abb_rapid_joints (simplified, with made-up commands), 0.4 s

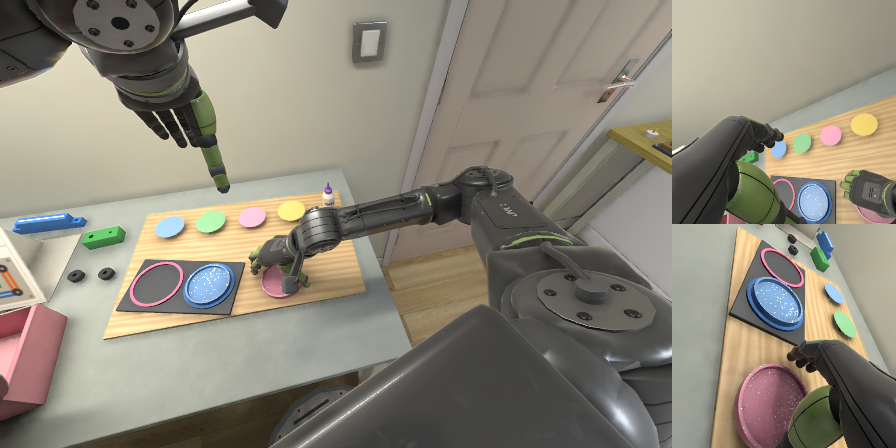R joints 60 45 -86 118 41 -54 38, 413 -73 33, -1 0 -100, 73 69 0, 96, tips 15 -18 120, 21 112 121, 4 113 122, -12 113 118, -28 110 98. L joints 113 12 -78 102 79 -102 88, 425 -39 377, 0 0 -100, -100 0 0, 96, tips 15 12 123, 21 -106 124, 4 -106 125, -13 -107 122, -28 -104 102. Torso joints 445. Base. Camera 90 -40 589, 55 -32 -77, -50 -87 0
T_ROB_R: MoveAbsJ [59.6,45.0,-85.6,118.2,41.2,-54.1,38.4], v10, fine, tool0;
T_ROB_R: g_MoveTo 96.0;
T_ROB_R: Set_thumb [15.4,-17.8,119.8];
T_ROB_R: Set_index [21.0,111.6,120.6];
T_ROB_R: Set_middle [3.7,112.6,122.0];
T_ROB_R: Set_ring [-12.4,112.9,118.3];
T_ROB_R: Set_little [-28.2,109.7,98.0];
T_ROB_L: MoveAbsJ [113.2,11.6,-77.9,102.3,78.5,-101.8,88.1], v10, fine, tool0;
T_ROB_L: g_MoveTo 96.0;
T_ROB_L: Set_thumb [15.0,12.0,123.1];
T_ROB_L: Set_index [21.1,-105.6,124.2];
T_ROB_L: Set_middle [4.0,-106.2,125.3];
T_ROB_L: Set_ring [-12.6,-106.9,121.5];
T_ROB_L: Set_little [-28.2,-104.4,102.2];
Set_torso [444.8];
Set_base [0.0,0.0,0.0];

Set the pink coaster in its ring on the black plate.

T_ROB_R: MoveAbsJ [58.8,44.7,-85.8,117.3,40.3,-53.2,38.3], v20, fine, tool0;
T_ROB_R: Set_thumb [15.5,-18.9,120.0];
T_ROB_R: Set_index [21.0,112.4,120.8];
T_ROB_R: Set_middle [3.7,112.4,122.0];
T_ROB_R: Set_ring [-12.3,112.5,118.7];
T_ROB_R: Set_little [-28.2,110.6,98.0];
Set_base [0.0,0.1,0.0];
